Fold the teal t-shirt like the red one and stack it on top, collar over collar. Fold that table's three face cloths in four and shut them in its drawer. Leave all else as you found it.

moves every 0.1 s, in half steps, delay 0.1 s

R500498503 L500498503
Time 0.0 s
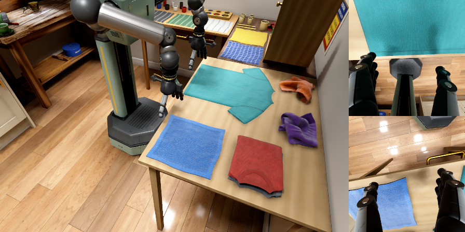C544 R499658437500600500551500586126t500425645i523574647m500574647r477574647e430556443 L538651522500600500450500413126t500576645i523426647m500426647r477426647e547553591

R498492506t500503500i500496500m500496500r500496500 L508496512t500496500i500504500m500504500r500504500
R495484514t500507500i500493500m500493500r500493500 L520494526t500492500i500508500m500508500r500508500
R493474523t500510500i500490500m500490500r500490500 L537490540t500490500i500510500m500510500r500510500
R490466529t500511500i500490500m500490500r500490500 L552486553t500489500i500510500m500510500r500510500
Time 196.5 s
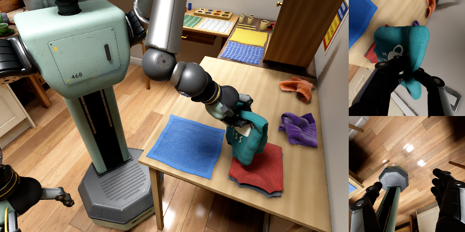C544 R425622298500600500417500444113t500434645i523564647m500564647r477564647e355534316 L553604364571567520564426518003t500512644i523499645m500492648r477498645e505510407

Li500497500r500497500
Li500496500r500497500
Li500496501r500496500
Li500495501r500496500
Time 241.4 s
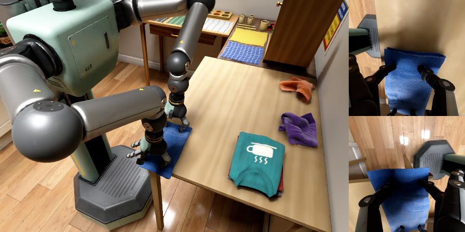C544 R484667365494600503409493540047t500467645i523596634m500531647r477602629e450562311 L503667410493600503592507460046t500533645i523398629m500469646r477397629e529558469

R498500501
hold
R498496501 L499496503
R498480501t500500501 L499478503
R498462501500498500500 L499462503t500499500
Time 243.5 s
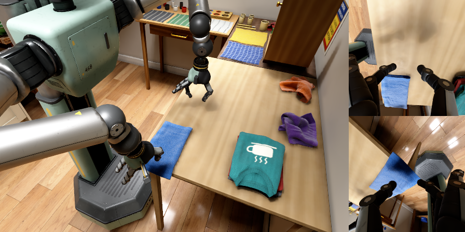C544 R480652354516593532413529460046t500467645i523596634m500531647r477602629e409562293 L531646438499600500592500460046t500532645i523398629m500469646r477397629e524545505

R496506491509470481500 L540490543e490500535
R496508491507470481500 L542488544
R496508491508470483500 L542490544
R496510491508470483500 L540492543
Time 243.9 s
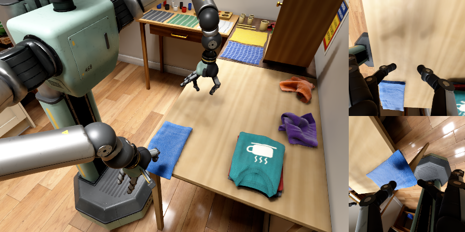C544 R480654352520589542429543444046t500467645i523596634m500531647r477602629e401566292 L540644448499600500592501460046t500532645i523398629m500469646r477397629e522545513

R497510493507476486500 L531494534
R498506495504484489500 L522496523
R497502499502492495500 L512496512
R498500501 L502498505
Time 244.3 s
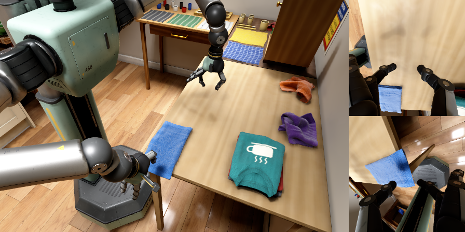C544 R479656350521585549443551435046t500467645i523596634m500531647r477602629e397569292 L547643454499600500592501460046t500532645i523398629m500469646r477397629e520546518

hold
hold
Ri500506495
Rt500494502i500503498m500506502r500496503
Rt500480504i500494504m500519503r500487509
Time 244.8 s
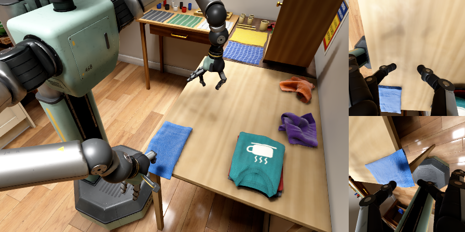C544 R480656350521585549443551436046t500467645i523598633m500531647r477602629e397569292 L547643454499600500592501460046t500532645i523398629m500469646r477397629e520546518

Rt500465502i500482512m500534502r500479514 L498498501
Rt500465499i500481511m500535498r500477513
Rt500473496i500483509m500522497r500483509
Ri500489505m500513497r500490505
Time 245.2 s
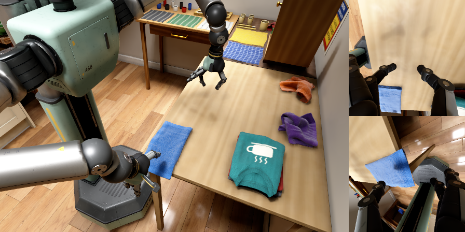C544 R480656350521585549443551436112t500436648i523582643m500565649r477581643e397569291 L547643454499600500592501460046t500532645i523398629m500469646r477397629e520546518

Rt500491497
Rm500504499
Rt500500499i500497500m500499499r500497500
R500504504501496497500t500505500i500494500m500495500r500494500
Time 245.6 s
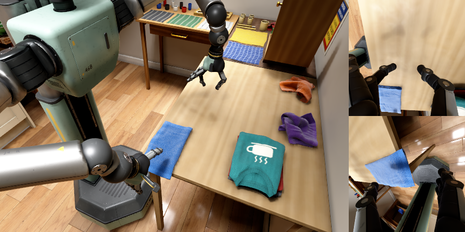C544 R480656350521585549443551436126t500425645i523575647m500574647r477574647e397569291 L547643454500600500592501460046t500532645i523398629m500469646r477397629e520546518

R502512510501492493500t500509500i500491500m500492500r500492500
R502520514504490489500t500510500i500490500m500490500r500490500e509502500
R506524517505488487500t500510500i500490500m500489500r500490500e511506499
R506524519505486487500t500508500i500491500m500491500r500491500
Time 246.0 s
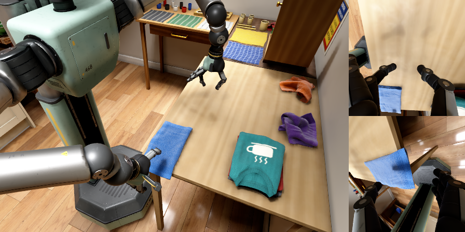C544 R480659352523582552450556433111t500435645i523564647m500563647r477564647e398570291 L547643454500600500592501460046t500532645i523398629m500469646r477397629e520546518

R505526520505486487500t500506500i500496500m500496500r500496500
R506526517507486486500t500502500i500501500m500501500r500501500
R505526515507488486500t500501501i500497500m500497500r500497500
R504520514504490489500t500496500i500499500m500499500r500499500
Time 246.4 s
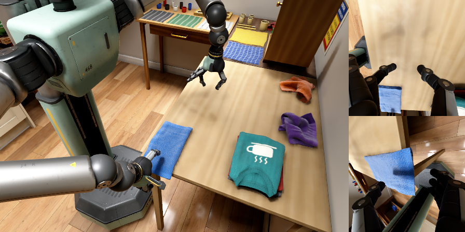C544 R482665356525578558464563431100t500441646i523559647m500558647r477559647e400573291 L547643454500600500592501460046t500532645i523398629m500469646r477397629e520546518

R502512510503494492500t500500499i500497500m500498500r500497500
R501504506t500503500i500499500m500499500r500499500
R499502503499500498500t500513500i500495500m500495500r500494500
R498498501t500502500i500499500m500499500r500499500
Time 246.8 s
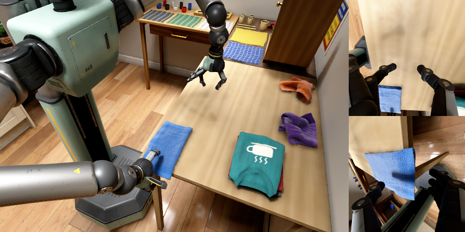C544 R483668358526575560469566431098t500441646i523556647m500556647r477556647e401575291 L547643454500600500592501460046t500532645i523398629m500469646r477397629e520546518

Rt500504500i500498500m500498500r500497500
R499498503t500496499i500502500m500502500r500502500
R501502506
R501506513
